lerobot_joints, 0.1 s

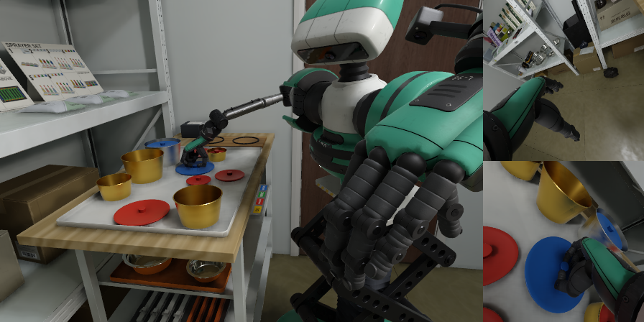R joints 101 112 -106 121 55 -49 46, 400 -504 8, 1 -2 -100, 92 -39 2, 9, tips 17 28 106, 18 61 107, 7 43 74, -10 40 66, -21 40 59. L joints -16 70 74 120 87 -103 11, 350 459 268, 0 0 -100, -100 0 0, 96, tips 15 12 123, 21 -106 124, 4 -106 125, -13 -107 122, -28 -104 102. Torso joints 208. Base. Camera 528 629 414, -26 -91 -32, -96 29 -4
{"right_j1.pos": 101.2, "right_j2.pos": 111.8, "right_j3.pos": -105.8, "right_j4.pos": 121.3, "right_j5.pos": 54.6, "right_j6.pos": -48.6, "right_j7.pos": 46.0, "right_grip.pos": 9, "right_thumb_x.pos": 17.4, "right_thumb_y.pos": 28.1, "right_thumb_z.pos": 105.8, "right_index_x.pos": 18.4, "right_index_y.pos": 60.9, "right_index_z.pos": 107.3, "right_middle_x.pos": 6.6, "right_middle_y.pos": 43.4, "right_middle_z.pos": 73.7, "right_ring_x.pos": -10.1, "right_ring_y.pos": 40.4, "right_ring_z.pos": 66.0, "right_little_x.pos": -21.2, "right_little_y.pos": 39.6, "right_little_z.pos": 59.3, "left_j1.pos": -15.7, "left_j2.pos": 69.8, "left_j3.pos": 73.7, "left_j4.pos": 120.0, "left_j5.pos": 86.9, "left_j6.pos": -103.1, "left_j7.pos": 10.8, "left_grip.pos": 100, "left_thumb_x.pos": 15.0, "left_thumb_y.pos": 12.0, "left_thumb_z.pos": 123.1, "left_index_x.pos": 21.1, "left_index_y.pos": -105.7, "left_index_z.pos": 124.2, "left_middle_x.pos": 4.0, "left_middle_y.pos": -106.2, "left_middle_z.pos": 125.3, "left_ring_x.pos": -12.6, "left_ring_y.pos": -106.9, "left_ring_z.pos": 121.5, "left_little_x.pos": -28.2, "left_little_y.pos": -104.4, "left_little_z.pos": 102.2, "t1.pos": 208.3, "forward.pos": 0.0, "left.pos": 0.0, "turn_left.pos": 0.0}

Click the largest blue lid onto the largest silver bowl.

{"right_j1.pos": 101.2, "right_j2.pos": 111.9, "right_j3.pos": -105.7, "right_j4.pos": 121.3, "right_j5.pos": 54.7, "right_j6.pos": -48.7, "right_j7.pos": 46.0, "right_grip.pos": 0, "right_thumb_x.pos": 18.4, "right_thumb_y.pos": 35.8, "right_thumb_z.pos": 103.1, "right_index_x.pos": 19.5, "right_index_y.pos": 56.8, "right_index_z.pos": 104.6, "right_middle_x.pos": 6.6, "right_middle_y.pos": 43.3, "right_middle_z.pos": 71.3, "right_ring_x.pos": -10.1, "right_ring_y.pos": 40.4, "right_ring_z.pos": 63.1, "right_little_x.pos": -21.2, "right_little_y.pos": 39.6, "right_little_z.pos": 57.3, "left_j1.pos": -15.7, "left_j2.pos": 69.9, "left_j3.pos": 73.7, "left_j4.pos": 119.9, "left_j5.pos": 86.9, "left_j6.pos": -103.1, "left_j7.pos": 10.8, "left_grip.pos": 100, "left_thumb_x.pos": 15.0, "left_thumb_y.pos": 12.0, "left_thumb_z.pos": 123.1, "left_index_x.pos": 21.1, "left_index_y.pos": -105.7, "left_index_z.pos": 124.2, "left_middle_x.pos": 4.0, "left_middle_y.pos": -106.2, "left_middle_z.pos": 125.3, "left_ring_x.pos": -12.6, "left_ring_y.pos": -106.9, "left_ring_z.pos": 121.5, "left_little_x.pos": -28.2, "left_little_y.pos": -104.4, "left_little_z.pos": 102.2, "t1.pos": 208.2, "forward.pos": -0.1, "left.pos": 0.1, "turn_left.pos": 0.0}
